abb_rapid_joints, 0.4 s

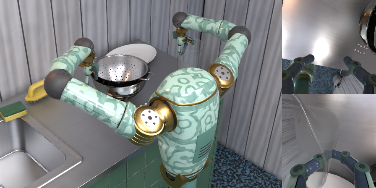R joints 120 74 -117 94 84 -91 -82, 379 -409 192, 4 -23 -97, -17 96 -23, 0, tips 0 -2 95, 0 6 95. L joints 121 35 -110 101 -65 69 -10, 407 56 242, 9 -24 -97, 34 -91 25, 36, tips 0 23 96, 0 -23 96. Torso joints 469. Camera -670 877 1156, 58 -57 -58, -70 -72 1
T_ROB_R: MoveAbsJ [120.2,74.1,-116.8,94.4,83.9,-91.3,-81.6], vmax, fine, tool0;
T_ROB_R: g_MoveTo 0.0;
T_ROB_R: Set_thumb [0.0,-2.1,94.7];
T_ROB_R: Set_index [0.0,6.0,94.7];
T_ROB_L: MoveAbsJ [120.5,35.1,-109.8,100.6,-65.4,68.9,-10.1], vmax, fine, tool0;
T_ROB_L: g_MoveTo 35.7;
T_ROB_L: Set_thumb [0.0,23.4,96.4];
T_ROB_L: Set_index [0.0,-23.2,96.4];
Set_torso [468.9];

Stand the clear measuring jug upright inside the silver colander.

T_ROB_R: MoveAbsJ [126.4,67.2,-114.4,90.7,89.1,-99.5,-80.4], vmax, fine, tool0;
T_ROB_R: Set_thumb [0.0,20.3,74.9];
T_ROB_R: Set_index [0.0,-25.7,65.9];
T_ROB_L: MoveAbsJ [120.4,35.1,-109.9,100.6,-65.5,68.7,-10.0], vmax, fine, tool0;
T_ROB_L: g_MoveTo 35.9;
T_ROB_L: Set_thumb [0.0,24.4,95.7];
T_ROB_L: Set_index [0.0,-23.0,96.4];
Set_torso [470.2];
